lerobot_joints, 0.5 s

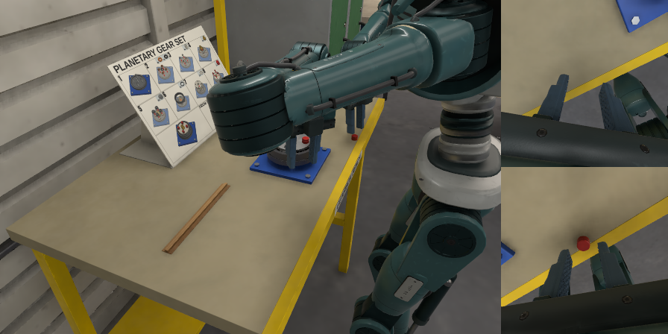R joints 59 56 -96 136 -119 79 -75, 234 -174 40, -12 5 -99, -38 -92 0, 34. L joints 81 56 -99 143 73 -85 45, 272 182 131, 2 2 -100, -69 -73 -3, 40. Torso joints 491. Base. Camera 58 828 563, 39 -74 -55, -90 -44 -4
{"right_j1.pos": 58.5, "right_j2.pos": 56.1, "right_j3.pos": -96.4, "right_j4.pos": 135.8, "right_j5.pos": -118.6, "right_j6.pos": 78.8, "right_j7.pos": -75.0, "right_grip.pos": 31, "left_j1.pos": 81.3, "left_j2.pos": 55.8, "left_j3.pos": -99.0, "left_j4.pos": 142.7, "left_j5.pos": 72.7, "left_j6.pos": -85.4, "left_j7.pos": 44.8, "left_grip.pos": 36, "t1.pos": 491.4, "forward.pos": 0.0, "left.pos": 0.0, "turn_left.pos": 0.0}

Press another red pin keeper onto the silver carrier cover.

{"right_j1.pos": 56.3, "right_j2.pos": 55.1, "right_j3.pos": -97.7, "right_j4.pos": 133.3, "right_j5.pos": -121.5, "right_j6.pos": 76.9, "right_j7.pos": -75.4, "right_grip.pos": 31, "left_j1.pos": 81.3, "left_j2.pos": 55.8, "left_j3.pos": -99.0, "left_j4.pos": 142.7, "left_j5.pos": 72.8, "left_j6.pos": -85.4, "left_j7.pos": 44.8, "left_grip.pos": 36, "t1.pos": 491.4, "forward.pos": -0.1, "left.pos": 0.0, "turn_left.pos": 0.0}
